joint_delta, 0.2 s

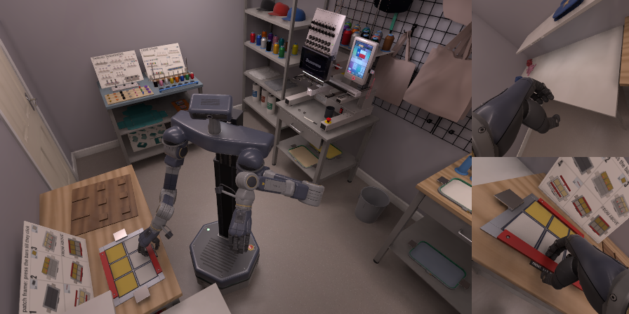R joints 8 25 -40 102 -17 -103 56, 487 -126 20, 0 0 -100, 85 -52 0, 33, tips 15 23 124, 24 71 125, 6 71 126, -10 40 66, -22 39 60. L joints 77 101 -52 115 80 -93 48, 436 309 320, 12 9 -99, -98 -17 -13, 37, tips 16 -23 123, 21 -73 125, 4 -76 125, -12 -78 122, -28 -80 109. Torso joints 566. Base. Camera 922 538 1203, -68 -33 -65, -43 90 0

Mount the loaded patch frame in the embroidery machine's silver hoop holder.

R495476462535481470530499t500500500i499499500m500499500r500500500l500500500 L442501433548369485636508t499507500i500497501m500499500r500500500l500500500 T501 B500500500
